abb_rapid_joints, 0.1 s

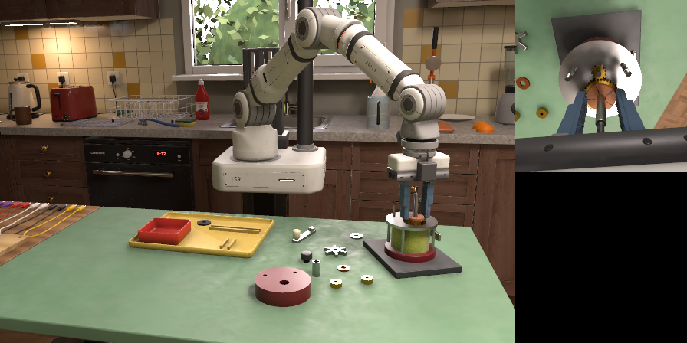R joints -39 51 70 0 60 20, 580 424 109, 0 0 -100, -33 94 0, 35. Torso joints 535. Base. Camera 1568 271 438, -96 -17 -24, -17 99 -2
MoveAbsJ [-39.2,50.9,69.8,0.0,59.5,19.7], vmax, fine, tool0;
g_MoveTo 34.6;
Set_torso [535.4];
Set_base [0.0,0.0,0.0];

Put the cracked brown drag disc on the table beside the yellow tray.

MoveAbsJ [-39.2,49.9,69.4,0.0,60.9,19.7], vmax, fine, tool0;
g_MoveTo 24.6;
Set_base [0.1,0.0,0.0];
